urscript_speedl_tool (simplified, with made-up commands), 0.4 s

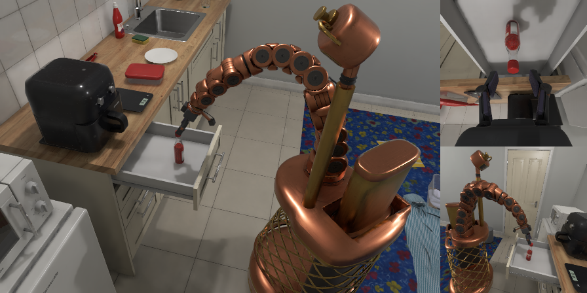R -130 936 1167, -45 88 12, -25 0 -97, 61. Camera 1150, 3 67 75, 100 -4 0

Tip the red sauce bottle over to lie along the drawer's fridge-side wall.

speedl(in_tool([0.000, -0.003, 0.089, 0.00, 0.00, 0.00]), a=5)
rq_move(143)
